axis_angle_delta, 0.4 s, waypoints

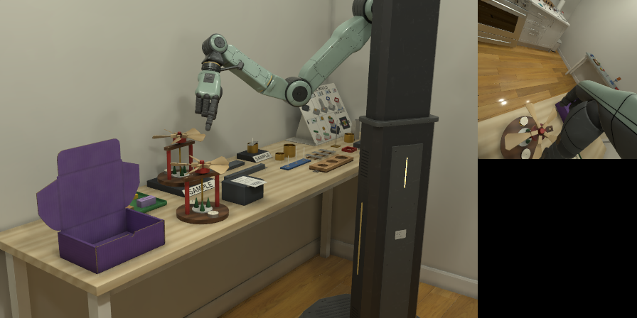R 73 623 331, 11 4 -99, -88 46 -8, 78, tips 19 -10 148, 19 122 149, 8 52 90, -13 49 79. Base. Camera -1748 1265 735, 89 -36 -27, -38 -93 0

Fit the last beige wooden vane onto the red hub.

position: 0.0 0.0 0.0; rotation: -0.98 0.17 -0.05 0.1; gripper: 8.1; thumb: 0.0 -0.4 -0.1; index: 0.0 0.2 0.0; middle: 0.0 0.0 0.0; ring: 0.0 0.0 0.0
base: 0.0 0.0 0.0
